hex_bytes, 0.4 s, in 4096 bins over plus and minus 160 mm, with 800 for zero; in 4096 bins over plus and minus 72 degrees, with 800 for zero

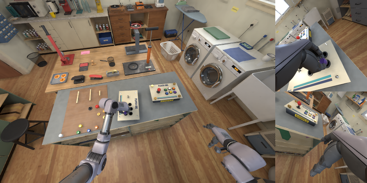R 459 661 81, 0 100 0, 20 0 98, 96, tips 15 -12 123, 26 105 124, 5 106 125, -16 106 122, -40 102 103. L -107 756 273, 0 100 0, -98 0 -22, 16, tips 15 -31 124, 22 -63 125, 5 -61 125, -12 -43 56, -28 -40 51. Base. Head 11 57. Camera 855, 0 84 54, 100 0 0

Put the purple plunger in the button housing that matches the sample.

8008008008008008000008008008008008008008008008008008008008008008007FE80D7FD800800800FBD800800800800800800800800800800800800800800800800800800800800
